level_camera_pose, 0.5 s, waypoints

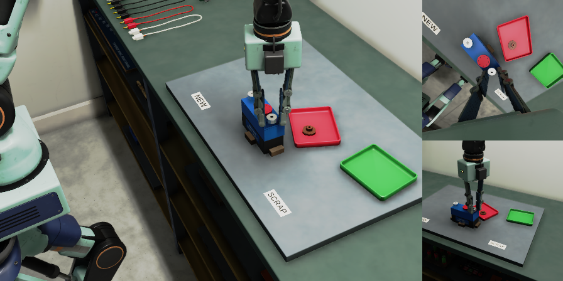R 69 646 784, 0 100 0, 100 0 -2, 26. Base. Camera 761, -5 67 74, 100 7 0
R517662446500600500600500498026 B500500500

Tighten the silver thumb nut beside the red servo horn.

R519662447500600500545500589026
